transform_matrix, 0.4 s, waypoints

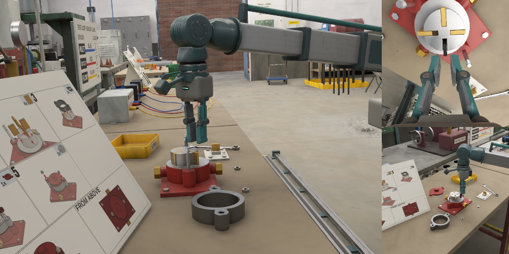R 765 329 96, -1 0 -100, 69 -72 -1, 16. Base. Camera 829 1253 302, -5 -98 -20, -100 7 -5
matrix: 0.725 0.689 -0.006 0.765 0.689 -0.725 0.001 0.329 -0.003 -0.005 -1.000 0.096; gripper: 0.016
base: 0.000 0.000 0.000

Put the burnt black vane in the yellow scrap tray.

matrix: 0.725 0.689 -0.006 0.765 0.689 -0.725 0.002 0.329 -0.003 -0.005 -1.000 0.074
